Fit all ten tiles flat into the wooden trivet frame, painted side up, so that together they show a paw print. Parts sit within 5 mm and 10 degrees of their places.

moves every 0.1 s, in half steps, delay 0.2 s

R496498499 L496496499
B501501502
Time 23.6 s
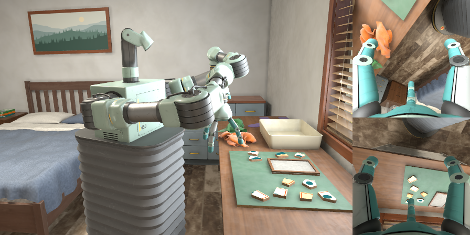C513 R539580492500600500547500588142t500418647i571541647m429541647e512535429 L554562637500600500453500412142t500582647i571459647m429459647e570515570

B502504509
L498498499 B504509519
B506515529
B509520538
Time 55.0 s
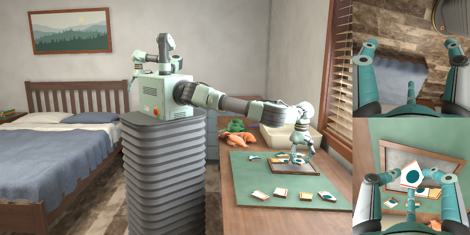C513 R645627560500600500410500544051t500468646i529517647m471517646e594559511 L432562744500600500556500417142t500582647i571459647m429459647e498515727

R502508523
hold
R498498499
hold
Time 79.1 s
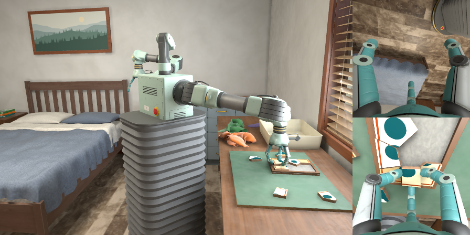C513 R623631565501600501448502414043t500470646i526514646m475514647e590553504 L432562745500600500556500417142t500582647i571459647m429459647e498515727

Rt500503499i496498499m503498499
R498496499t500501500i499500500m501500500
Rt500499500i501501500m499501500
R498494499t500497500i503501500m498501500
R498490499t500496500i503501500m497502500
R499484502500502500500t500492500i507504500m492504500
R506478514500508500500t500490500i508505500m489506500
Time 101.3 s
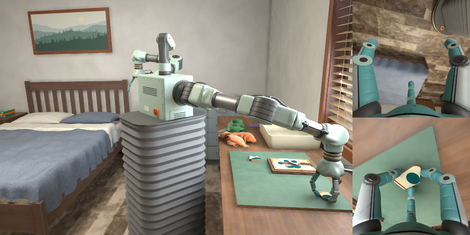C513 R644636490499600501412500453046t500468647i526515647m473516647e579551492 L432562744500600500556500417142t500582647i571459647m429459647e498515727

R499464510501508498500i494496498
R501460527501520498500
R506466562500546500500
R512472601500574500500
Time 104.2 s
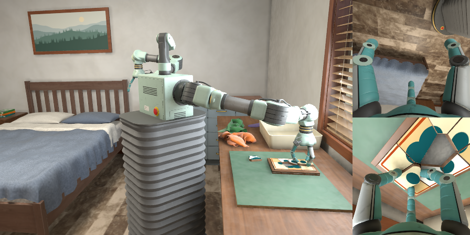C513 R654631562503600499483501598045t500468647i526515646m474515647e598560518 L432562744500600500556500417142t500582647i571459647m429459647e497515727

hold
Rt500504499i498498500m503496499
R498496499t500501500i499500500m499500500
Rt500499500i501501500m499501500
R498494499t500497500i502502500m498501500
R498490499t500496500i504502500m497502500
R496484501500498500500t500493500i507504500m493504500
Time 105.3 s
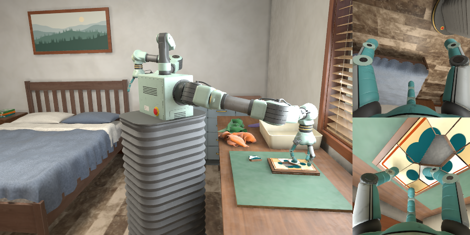C513 R653630562503600499481501598062t500460647i533519646m466520647e598559517 L432562744500600500556500417142t500582647i571459647m429459647e497515727

R392482560497380503500
R385488566497372503500
R385492566499372504500
R383496565499372504500
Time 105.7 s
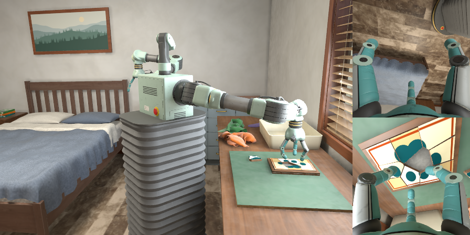C513 R641626569503600499439502579070t500457647i537521646m463522647e597556514 L432562744500600500556500417142t500582647i571459647m429459647e497515727

R385498566499372502500e513492520
R385502564499370502500
R388506563499374502500
R395512558499382504500
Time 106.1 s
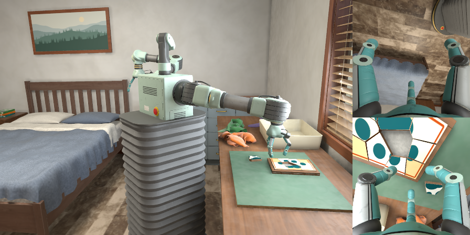C513 R622625580501600500401502517070t500457647i537521646m463522647e597555515 L432562745500600500556500417142t500582647i571459647m429459647e498515727

R417516546501408502500
R442522532501436502500
R469516516501466502500
hold
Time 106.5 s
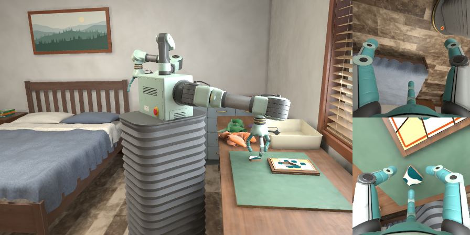C513 R605627590501600500413500451070t500457647i537521646m463522647e600555521 L432562745500600500556500417142t500582647i571459647m429459647e498515727

R496502501500496500500
hold
hold
hold
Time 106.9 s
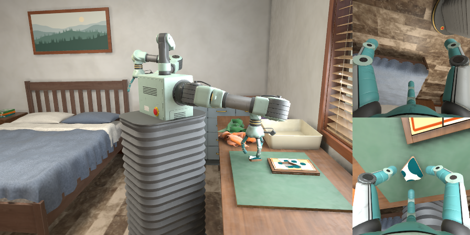C513 R601629592500600500421500439070t500457647i537521646m463522647e601557523 L432562745500600500556500417142t500582647i571459647m429459647e498515727

R499516498t500506500i496498500m505497500
R499532498
R499536498t500506499i496498500
R499528498t500506499i496498500m505497500
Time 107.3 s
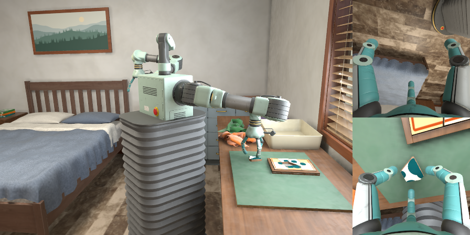C513 R601631592500600500421500439066t500460647i536520646m465520647e601557523 L432562745500600500556500417142t500582647i571459647m429459647e497515727

Rt500506500i496498500m505497500
Ri496498500m505497500
Rt500505500i496498500m505497500
Rt500506500i496498500m505497500
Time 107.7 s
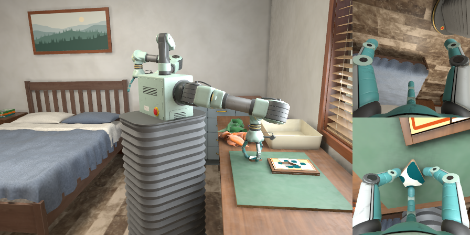C513 R601636592500600500421500439053t500467647i531518647m470517647e601560523 L432562745500600500556500417142t500582647i571459647m429459647e497515727

Rt500500499i496498500m500500499
Rt500503499i498498499m504497498
Rt500506498i494496498m508495497
Rt500508498i493496498m510494497
R500490500i493496498
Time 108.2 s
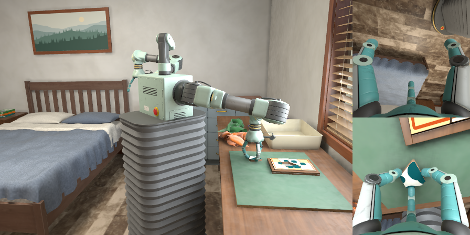C513 R601636592500600500421500439049t500469647i528516647m472517647e601560523 L432562745500600500556500417142t500582647i571459647m429459647e497515727

R500478500
R506466493500498500500m508494498
R519462482
R544464460500496500500
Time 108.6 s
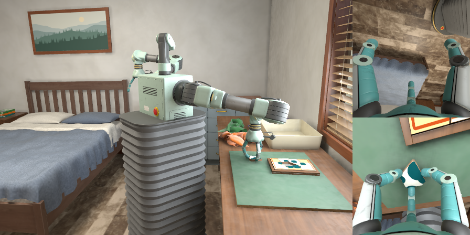C513 R601635592500600500421500439047t500470647i528516646m473516646e601559523 L432562745500600500556500417142t500582647i571459647m429459647e497515727

R575470438500494500500
R597474417500490500500
R610480408500488500500
R611484406500488500500
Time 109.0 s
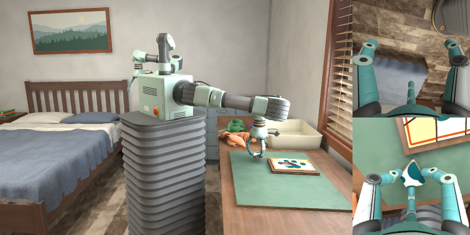C513 R607629587500600500422500437047t500470647i528516646m473516647e599555518 L432562745500600500556500417142t500582647i571459647m429459647e497515727

R610490410500490500500
R594498422501492498500
R570508442501494498500
R541512464
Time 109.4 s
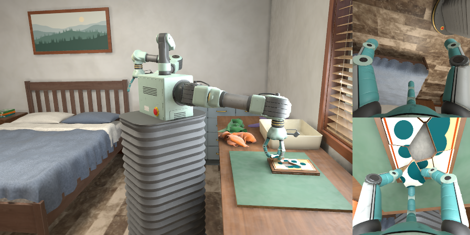C513 R625627572499600500426500432047t500470647i528516646m473516647e595552511 L432562744500600500556500417142t500582647i571459647m429459647e497515727

hold
R504502493
Rm508493497
hold
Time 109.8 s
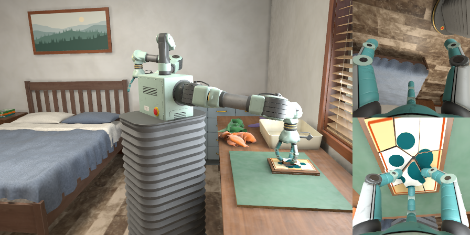C513 R635629565500600501428500430047t500470647i528516646m473516647e594552509 L432562744500600500556500417142t500582647i571459647m429459647e497515727

hold
R498498501499498510500
R497500503499498518500
R497504503
R497510503499500510500e513500520
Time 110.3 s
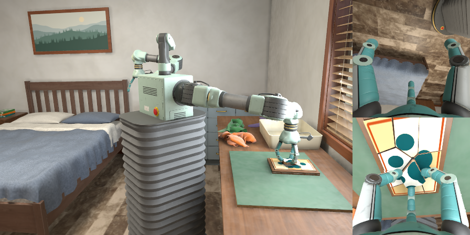C513 R635629565499600500428500430047t500470647i528516646m473516647e594552509 L432562744500600500556500417142t500582647i571459647m429459647e497515727

R498510499 L498498499
hold
R502500499
R504498501500502500500
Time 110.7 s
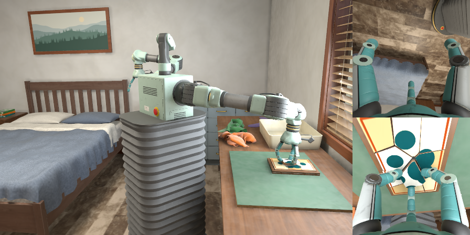C513 R635630565491600500429494430047t500470647i528516646m473516647e596552513 L432562745500600500556500417142t500582647i571459647m429459647e498515727

hold
R502496501
R500498500500500494500
R498498499501500490500
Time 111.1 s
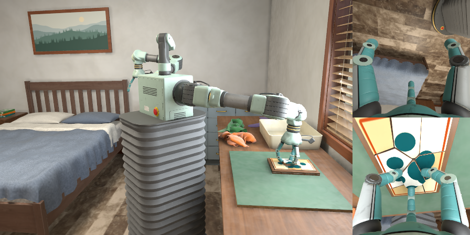C513 R635631565491600500428493431047t500470647i528516646m473516647e597553513 L432562744500600500556500417142t500582647i571459647m429459647e497515727

R496500499500500485500
R494500498499500487500
R496500499501500490500
R496498499
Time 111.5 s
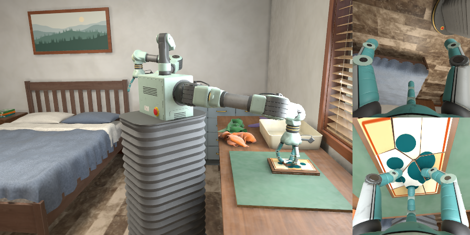C513 R636631565495600500428496431047t500470647i528516646m473516647e596553512 L432562745500600500556500417142t500582647i571459647m429459647e497515727

hold
R498498499500500500500
R498498499
hold
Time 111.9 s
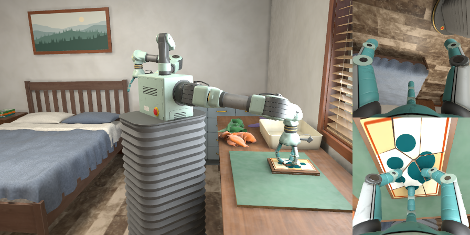C513 R636631565500600500428500431047t500470647i528516646m473516647e595553511 L432562744500600500556500417142t500582647i571459647m429459647e497515727

Rt500503499i496498499m504496499
R498496499t500501500i499500500m500500501
Rt500499500i501501500m499501500
R498496499t500497500i503501500m498502500
R498494499t500496500i504502500m497502500
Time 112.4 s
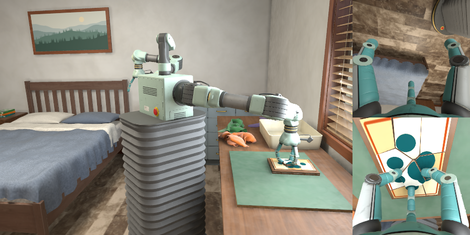C513 R636631565499600500428499431048t500469647i528517647m472516648e595553511 L432562744500600500556500417142t500582647i571459647m429459647e498515727

R498488499t500490500i508505500m492504500
R498476499t500484500i514508500m486508500
R498464499t500478500i520511500m481511499
R498440499t500475500i523513500m478513499
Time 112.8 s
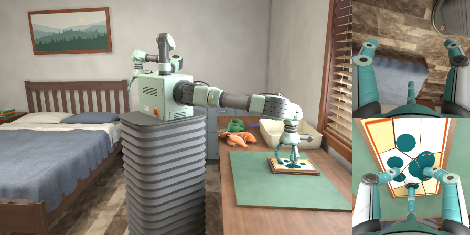C513 R636631565499600500428499431062t500461647i534520647m467519647e595552511 L432562744500600500556500417142t500582647i571459647m429459647e498515727

R498410499t500475499i524514499m476513499
R498386499t500476499i521512499m478513499
R498374499t500487500m485508499
R496388499t500494501
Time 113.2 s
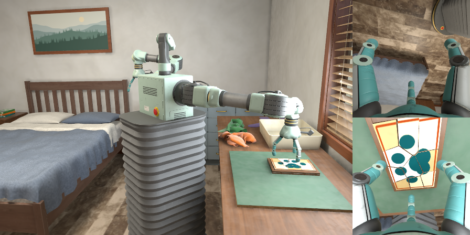C513 R636620565500600500428500431125t500430647i562536647m440535647e594550509 L432562744500600500556500417142t500582647i571459647m429459647e497515727

R496416499500500500500t500495499m498501500
R496448499t500497499
R498474499
Rt500501500
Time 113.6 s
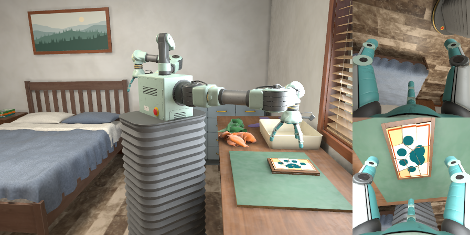C513 R635603565500600500428500431142t500418647i571541646m429541646e594544508 L432562744500600500556500417142t500582647i571459647m429459647e497515727

hold
hold
hold
hold
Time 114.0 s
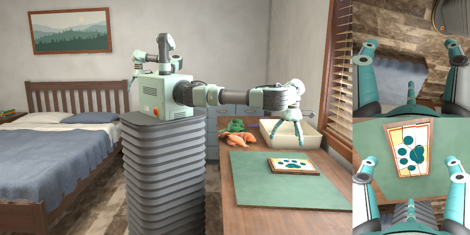C513 R635602565500600500428500431142t500418646i571541646m429541646e594543508 L432562744500600500556500417142t500582647i571459647m429459647e498515727

hold
hold
hold
hold
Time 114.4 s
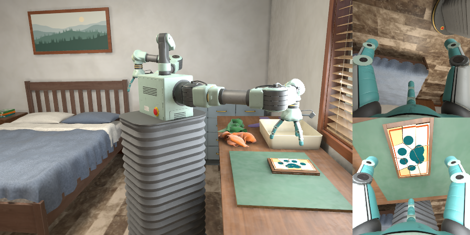C513 R635602565500600500428500431142t500418646i571541646m429541646e594543508 L432562744500600500556500417142t500582647i571459647m429459647e498515727

hold
hold
hold
hold
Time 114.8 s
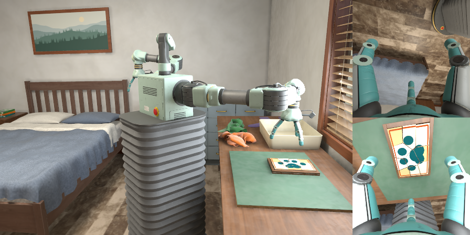C513 R635602565500600500428500431142t500418646i571541646m429541646e594543508 L432562744500600500556500417142t500582647i571459647m429459647e498515727

done
